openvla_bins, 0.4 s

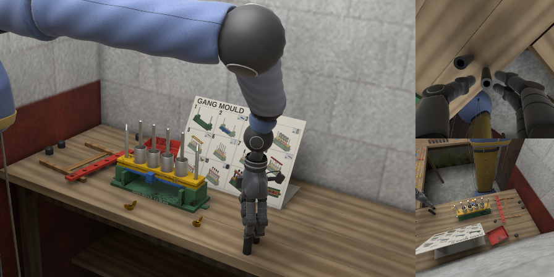R 114 240 1442, -6 92 39, 19 39 -90, 38, tips 0 -31 176, 15 30 178, -15 29 178. Base. Camera 860, 6 -92 -39

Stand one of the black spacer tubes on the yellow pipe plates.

128 131 129 128 128 128 63 128 128 128 128 128 128 128 128 128 128 128 128
